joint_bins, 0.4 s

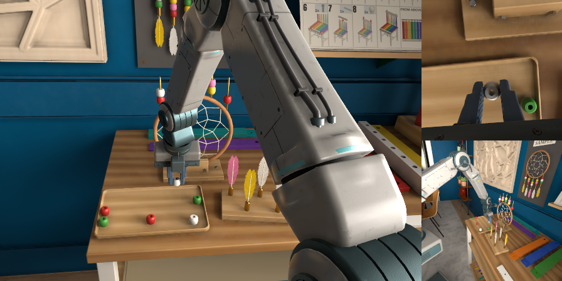R joints 12 50 1 97 -14 19 27, 637 -131 59, 23 -11 -97, -45 -89 0, 20. Torso joints 526. Base. Camera -22 242 590, 71 -52 -48, -56 -82 5

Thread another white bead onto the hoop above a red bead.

151 102 141 121 133 160 106 22 128 128 128 128
